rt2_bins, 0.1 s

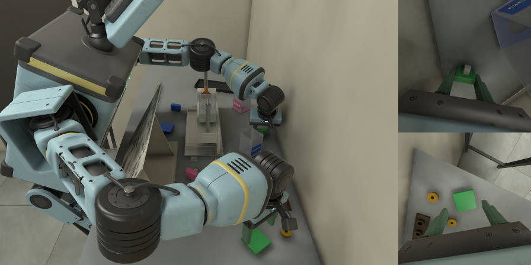R 540 -346 65, 0 0 -100, -81 -59 0, 78. L 637 128 24, 4 37 -93, -99 12 0, 43. Base. Camera 389 -760 690, 0 80 -60, 100 0 0

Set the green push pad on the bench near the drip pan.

0 128 128 128 128 128 128 75 128 129 138 128 128 128 178 128 128 128
